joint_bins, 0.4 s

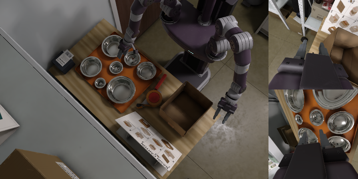R joints 11 19 22 124 0 -13 80, 443 -264 1031, 46 -9 -88, -89 0 -46, 42. L joints 59 -6 55 105 -69 -35 33, 368 466 1097, 74 19 -65, 26 -97 1, 45. Torso joints 809. Base. Camera 853 399 2649, -17 -26 -95, -69 72 -7

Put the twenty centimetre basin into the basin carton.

93 158 136 104 124 109 180 115 128 127 128 129 128 128 128 121 128 128 128 128
